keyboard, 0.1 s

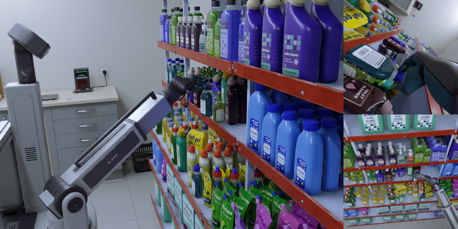R 147 327 1618, 88 17 45, -46 0 89, 27, tips 15 26 121, 21 68 123, 4 68 123, -12 63 119, -27 65 108. Base. Camera 832, -1 27 96, 100 4 0

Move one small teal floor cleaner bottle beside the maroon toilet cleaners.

> d12 s17 q2 x15
